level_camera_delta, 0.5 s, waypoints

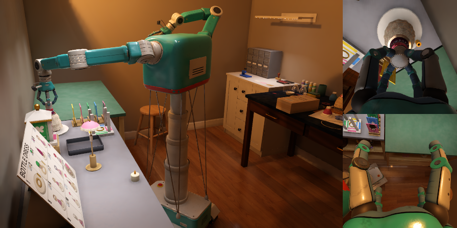R -99 200 1990, -67 73 -12, 20 34 92, 126, tips 0 -73 123, 72 0 123, 0 72 123, -72 0 123. L -682 489 1502, 0 100 0, -89 0 -46, 27, tips 0 21 122, 20 0 122, 0 -20 122, -20 0 121. Base. Camera 664, 0 34 94, 100 -1 0

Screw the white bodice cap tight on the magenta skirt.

R500500499500500500500 L500499500500502500505t500503500i503500500m500497500r497500500 B499500500
